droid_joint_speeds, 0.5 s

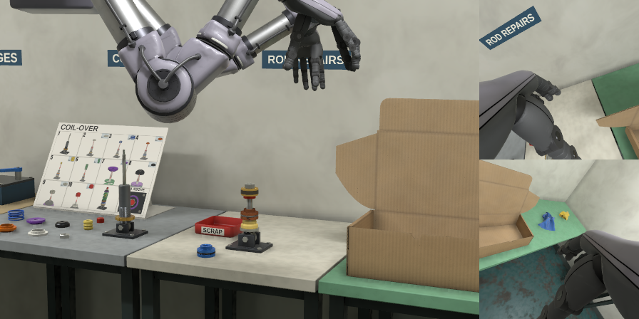R joints 23 16 126 -163 111 -170, 479 -199 1262, 0 0 -100, 100 0 0, 96, tips 15 -12 123, 26 105 124, 5 106 125, -16 106 122, -40 102 103. L joints 34 -11 88 -40 -105 66, 575 277 1207, 9 -13 -99, -26 -96 10, 96, tips 15 12 123, 26 -105 124, 5 -106 125, -16 -106 122, -40 -102 103. Torso joints 768. Base. Camera 182 -1601 1286, 11 98 -14, 99 -11 0

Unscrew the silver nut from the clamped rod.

[0.00, 0.00, 0.00, 0.00, 0.00, 0.00, 0.00, 0.000, 0.000, 0.000, 0.000, 0.000, 0.000, 0.000, 0.000, 0.000, 0.000, 0.000, 0.000, 0.000, 0.000, 0.000, -0.22, 0.40, 0.13, 1.01, 0.04, -1.20, 0.00, 0.000, 0.000, 0.000, 0.000, 0.000, 0.000, 0.000, 0.000, 0.000, 0.000, 0.000, 0.000, 0.000, 0.000, 0.000, 0.000, 0.000, 0.000, 0.000]
